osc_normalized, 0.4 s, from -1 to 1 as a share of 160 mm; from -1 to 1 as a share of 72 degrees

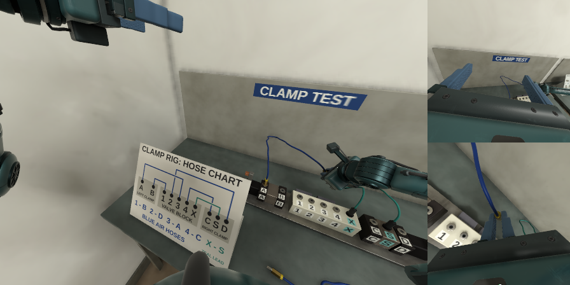R 446 -467 171, 63 -28 -73, 28 -79 54, 13. L 441 66 602, 67 -72 -18, -74 -68 -3, 110. Base. Camera 117 -8 579, 81 -7 -58, -9 -100 0

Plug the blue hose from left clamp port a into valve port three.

[-0.361, 0.094, -0.045, 0.342, -0.075, -0.166, 1.00, 0.000, 0.000, 0.000, 0.000, 0.000, 0.000, -1.00, 0.000, 0.000, 0.000]
